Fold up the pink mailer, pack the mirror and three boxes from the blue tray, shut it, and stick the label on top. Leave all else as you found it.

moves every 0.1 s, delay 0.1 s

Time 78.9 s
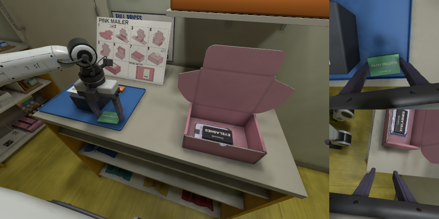C545 R593569282491595529528474593050e634536204 L445603341500600500599500483084e385536296 E516545

L500483500
L500470500e501487500
L500477500e500491500
Le500498500
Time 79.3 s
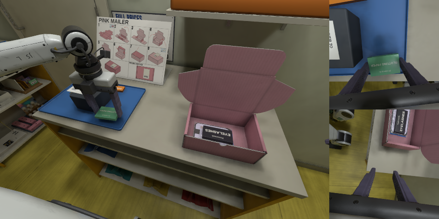C545 R593569282491595529528474593050e634536204 L445596341500600500599500483084e385533296 E516545

hold
hold
L502476500
L507456499
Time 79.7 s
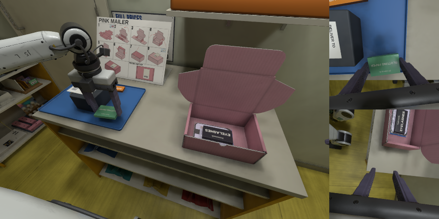C545 R593569282491595529528474593050e634536204 L445593340500600499599500483084e385533296 E516545

L523462495500501500500
L541478491500502500500
L554489489500502500500e533489525
L560494487500502500500e539489526
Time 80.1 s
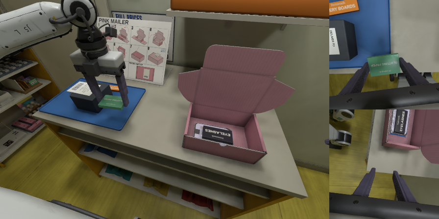C545 R593569282491595529528474593050e634536204 L455579338500600500598500482084e392528302 E516545

L562497487500502500500e544490525
L561498487500502500500e549491523
L560499487500502500500e549493519
L559500487500502499500e550494515
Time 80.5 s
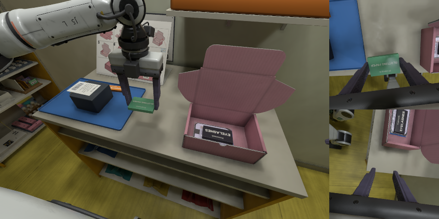C545 R593569282491595529528474593050e634536204 L485577332499600500598501479084e411523313 E516545

L557501488500502499500
L556502488
L556502488500501499500
L556502488
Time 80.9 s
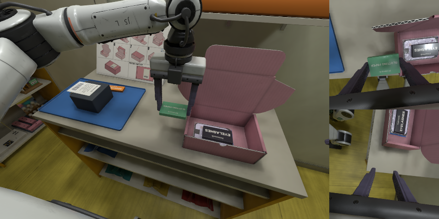C545 R593569282491595529528474593050e634536204 L511578326499600500597501477084e435521318 E516545

L556503488500502499500
L555503488
L555502488501501499500
L551502489501501499500
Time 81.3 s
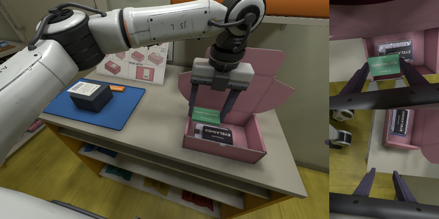C545 R593569282491595529528474593050e634536204 L536579320499600499597501475084e459521316 E516545

L531501494
L510501499
hold
hold
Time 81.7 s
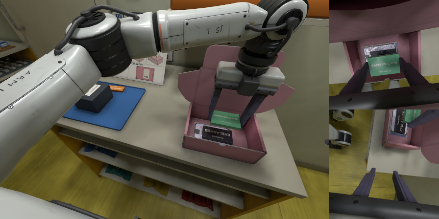C545 R593569282491595529528474593050e634536204 L547579318500600500597500474084e473521311 E516545

hold
hold
L500514500
L500528500
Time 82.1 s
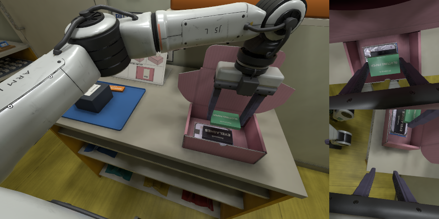C545 R593569282491595529528474593050e634536204 L547579318500600500597500474084e473521311 E516545

L500532500
L500529501
L500524500
L499517500500500500511
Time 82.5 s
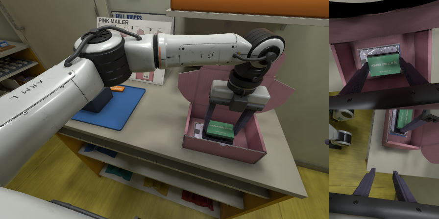C545 R593569282491595529528474593050e634536204 L547592318500600500597500474084e472527313 E516545

L500509500
hold
L500500500
hold
hold
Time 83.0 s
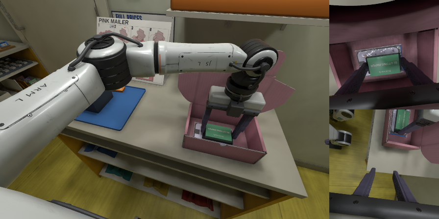C545 R593569282491595529528474593050e633536204 L547597318500600500597500474095e472530313 E516545

hold
L500477500
L497456500500500500460
L485458503500496500460
L469472507500492500460
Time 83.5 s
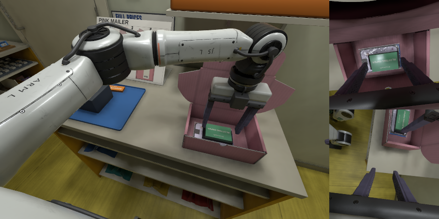C545 R593569282491595529528474593050e633536203 L547590318500600500597500474095e472525312 E516545

L454485511500488500500e456489512
L445493512499485501478e447493511
L442497513499484501500
L441497513499484501500
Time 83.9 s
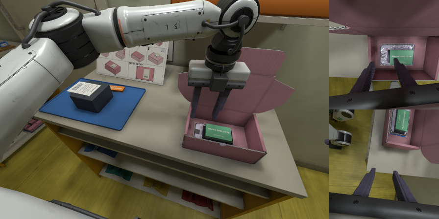C545 R593569282491595529528474593050e634536203 L528579322501600500600500491055e453520317 E516545

L441497513500484500500
L441497514500484500500
L443498518499483501500
L447498523499481501500
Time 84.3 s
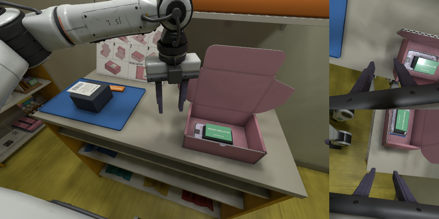C545 R593569282491595529528474593050e634536203 L502577328501600501599499516055e428520317 E516545

L451499530499480501500
L454500536500479501500e471500489
L456501540500478501500
L458501542500477501500
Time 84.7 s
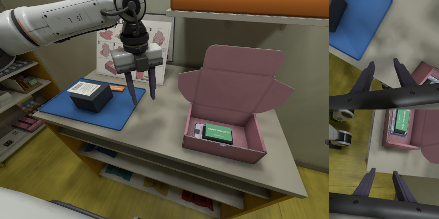C545 R593569282491595529528474593050e634536203 L480577341501600500589499545055e411522313 E516545

L458501543500477501500
L458501544501477501500
L459501544501477500500
L460501544501476500500
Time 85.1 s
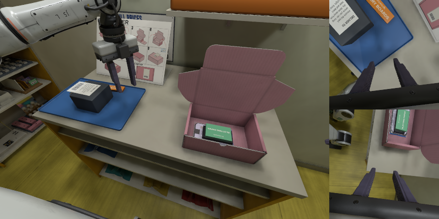C545 R593569282491595529528474593050e634536204 L461577361500600499568500573055e407523311 E516545

L460501544501476501500
L461501543501478501500
L470501534501483501500
L479501524501488501500
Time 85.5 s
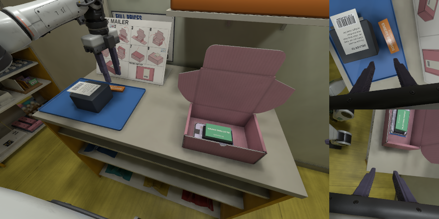C545 R593569282491595529528474593050e634536204 L443577380501600499538501593055e412523313 E516545

L483500520501490501500
L483500520501490501500
L486500517501492501500
L494500509
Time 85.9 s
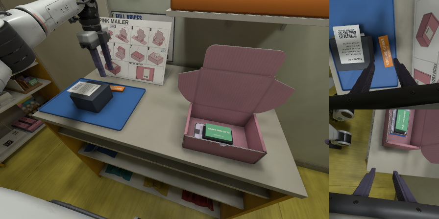C545 R593569282491595529528474593050e634536204 L434578389500600499521501598055e423523317 E516545

hold
hold
L500519500500500500494
L501538500500499500500
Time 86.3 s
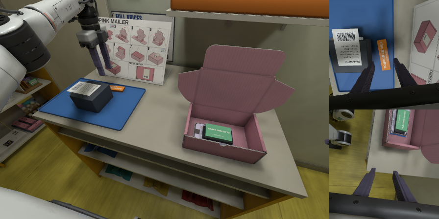C545 R593569282491595529528474593050e634536204 L432578391500600500518500598055e428523318 E516545

L500545500
L501541499
L501534499
L500526500
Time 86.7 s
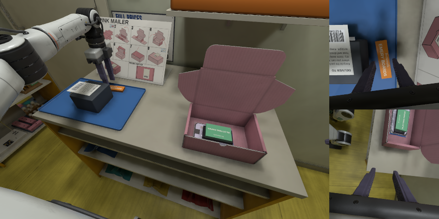C545 R593569282491595529528474593050e634536204 L433595391499600500517501599049e421532317 E516545

L500514500
L500505500
hold
L500500500500500500484
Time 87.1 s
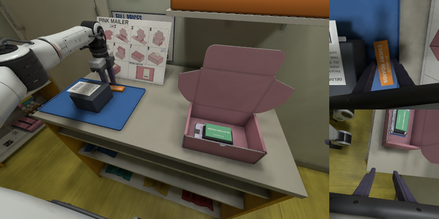C545 R593569282491595529528474593050e634536204 L433603391500600500517500599049e420535317 E516545

hold
hold
hold
hold
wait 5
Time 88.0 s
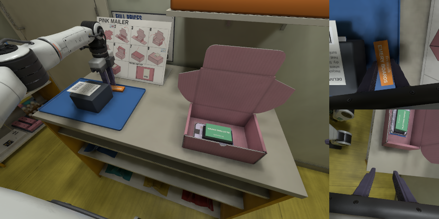C545 R593569282491595529528474593050e634536204 L433603391500600500517500599036e420535317 E516545

L500497500
L500483500
L500470500
L500477500
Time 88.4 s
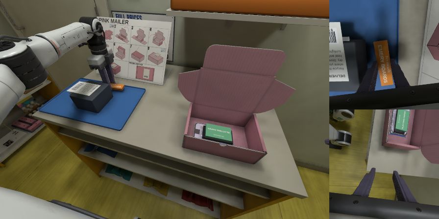C545 R593569282491595529528474593050e634536203 L433598391500600500517500599036e420534317 E516545

hold
hold
hold
L501475500
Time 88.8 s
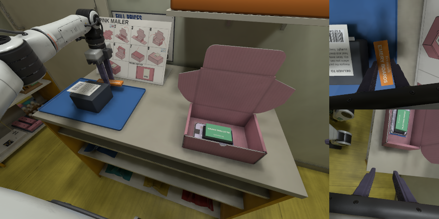C545 R593569282491595529528474593050e634536204 L433594391500600500517500599036e421531317 E516545

L502452499
L510452490
L518468480
L525484472500501500500
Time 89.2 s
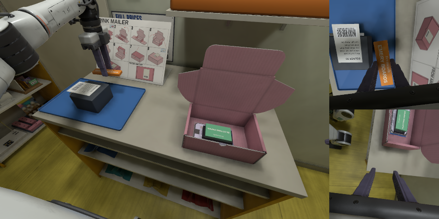C545 R593569283491595529528474593050e633536204 L436577388500600500517500599036e422524317 E516545

L532495465e471496489
L537500460499501499500
L541501456499501499500
L544500454499502500500
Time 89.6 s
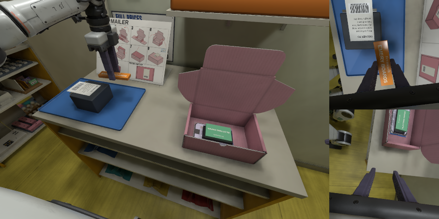C545 R593569282491595529528474593050e634536204 L450575372500600501518500598036e409522312 E516545

L545500453499502500500
L545501453
L545501453499501499500
L545501454499502499500e514494505
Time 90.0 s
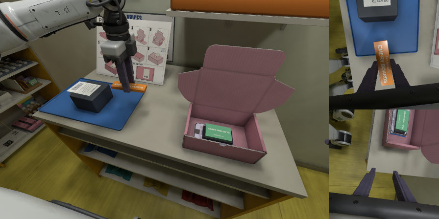C545 R593569282491595529528474593050e634536204 L470574352499600501521499598036e408521311 E516545

L546501456499502499500e519491506
L548501461
L550502468499501499500
L553504475
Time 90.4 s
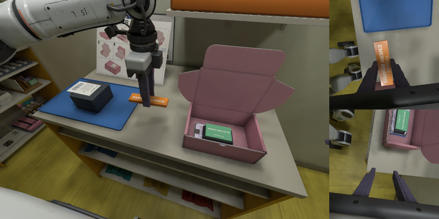C545 R593569282491595529528474593050e634536204 L490575334499600501523499597036e416518314 E516545

L555504482499501500500
L556504486
L556504487500501499500
L556505488500502499500
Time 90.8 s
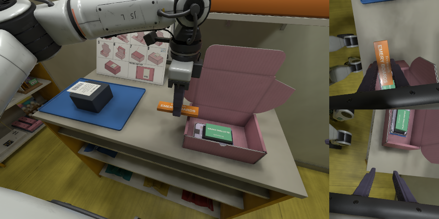C545 R593569282491595529528474593050e633536204 L514576325499600500524501597036e438517317 E516545

L556505488
L555504488
L555504488501501499500
L543503491
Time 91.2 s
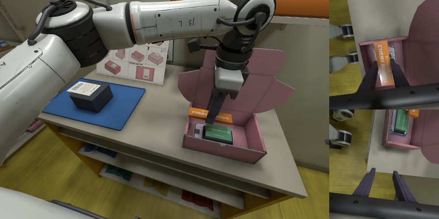C545 R593569282491595529528474593050e633536204 L539578320499600499526501597036e462518315 E516545

L520502496
L503500500
hold
hold
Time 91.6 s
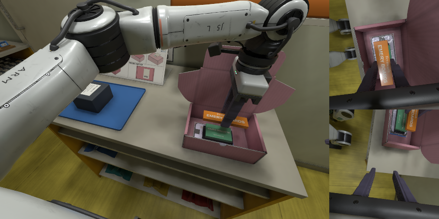C545 R593569282491595529528474593050e634536204 L547579318499600500526500596036e473518310 E516545

hold
L500518501
L500535501
L500535500
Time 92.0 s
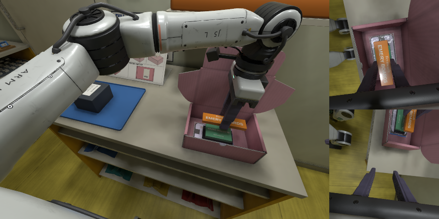C545 R593569283491595529528474593050e634536204 L547582318500600500526500596036e473520311 E516545

L500525500500500500511
L500514500
hold
hold
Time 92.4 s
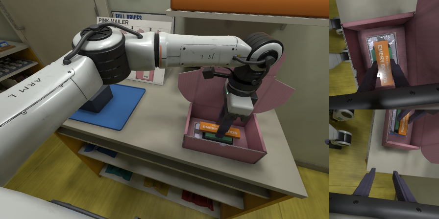C545 R593569282491595529528474593050e634536203 L547594318500600500526500596036e472526312 E516545

hold
hold
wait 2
L500479500
L498459501500500500504
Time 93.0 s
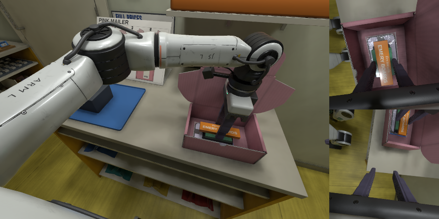C545 R593569282491595529528474593050e634536204 L547593318499600500526500596047e472526312 E516545

L490457502
L481465505
L469473508e471483506
L463480509
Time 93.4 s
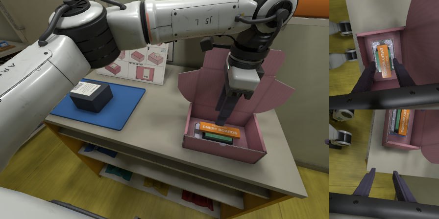C545 R593569282491595529528474593050e633536204 L543577319500600500526500596051e468517312 E516545

L475489507
hold
hold
hold
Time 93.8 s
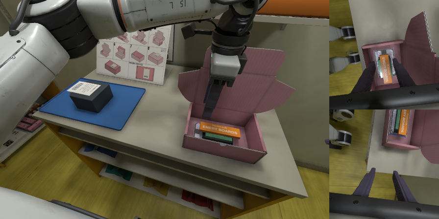C545 R593569282491595529528474593050e633536204 L532571322500600500526500596051e458514314 E516545

B499500501
B490500505
B477500511
B468500515
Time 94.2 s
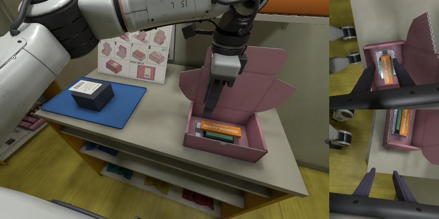C545 R593569282491595529528475593050e634536204 L532571322499600500526500597051e459514315 E516545

B469500515
B481500509
hold
hold
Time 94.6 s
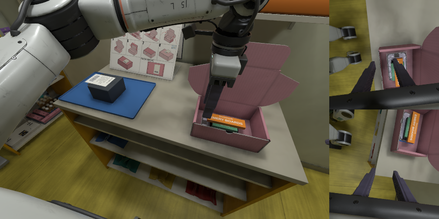C545 R593569283491595529528474593050e634536204 L533571322500600500526500596051e459514315 E516545

L500501501
hold
hold
hold
R498490521499500500500 L493484516503501496500
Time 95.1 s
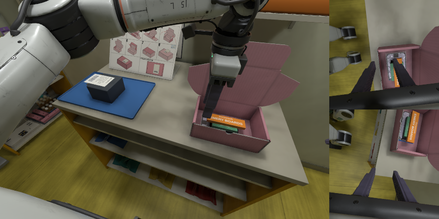C545 R593569282491595529528474593050e634536204 L533571322500600500526500596051e459514314 E516545

R496480542498501500500 L487468531506503492500
R494476550497501499500 L484463538507503490500
R495477549497501499500 L486464537507503490500
R495477549498501499500e483474549 L491469536506502492500
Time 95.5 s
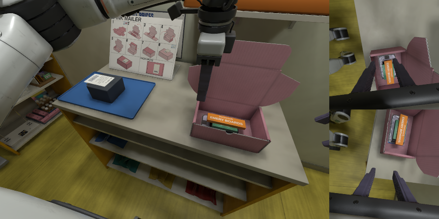C545 R592562297491596526528477593050e632536224 L528560333510599507529490595051e450510315 E516545

R496478549498501499500e482461537 L497478537504501495500
R500479547499501499500e480467533 L504487538503501497500
R504484546500501499500 L509493536
R508490544 L507498522
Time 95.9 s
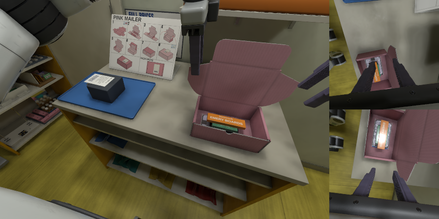C545 R590552318492597522529481594050e624523244 L526550349519597513530481594051e448508314 E516545

R511495539 L503500507
R508498523
hold
R502500501 L500500500
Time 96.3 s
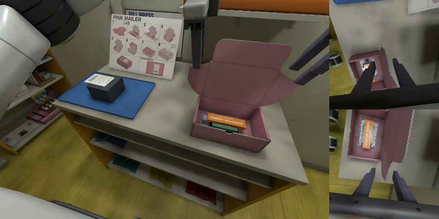C545 R594549334492597521530482594050e615519255 L528549355519597513530481593051e452508314 E516545

hold
R499502501500500500500 L501503500
R494514500498500501500 L504514497498500501500
R490526500497500501500 L507526494497500501500
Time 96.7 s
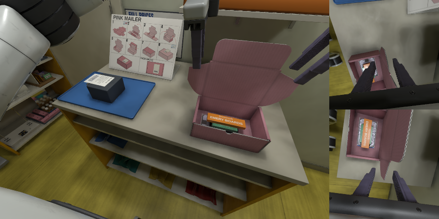C545 R594549334493597522530481594050e616520255 L528549355519597514530481593051e452508314 E516545

R491529499497500501500 L507529493497500501500
R494524497497500501460 L503524494497500501460
R497514497498500501460 L501513496498500500460
R499505499499500500460 L501504499499500500460
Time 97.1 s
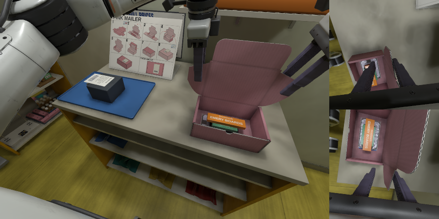C545 R590560333491598518530486594050e616525256 L531561352517598509531486594051e453514315 E516545

hold
R500499500500500500460 L500500499500500500460
R500499500500500500475
hold
